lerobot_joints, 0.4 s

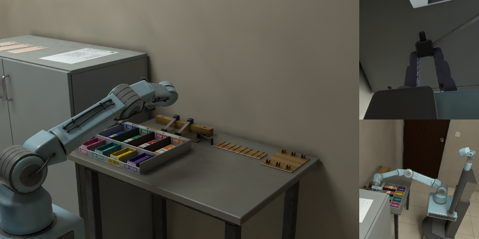R joints 6 71 38 43 8 78 60, 763 239 122, 0 90 -45, -100 -1 -3, 20. Torso joints 446. Base. Camera -616 -1133 724, 73 60 -32, 63 -78 -1
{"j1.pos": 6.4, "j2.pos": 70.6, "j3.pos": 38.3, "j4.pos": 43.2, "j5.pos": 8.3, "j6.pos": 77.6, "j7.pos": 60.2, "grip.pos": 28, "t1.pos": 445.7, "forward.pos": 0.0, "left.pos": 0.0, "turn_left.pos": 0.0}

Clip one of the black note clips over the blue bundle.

{"j1.pos": 6.7, "j2.pos": 71.8, "j3.pos": 38.3, "j4.pos": 43.9, "j5.pos": 9.2, "j6.pos": 76.6, "j7.pos": 60.5, "grip.pos": 0, "t1.pos": 445.8, "forward.pos": 0.0, "left.pos": -0.1, "turn_left.pos": 0.0}
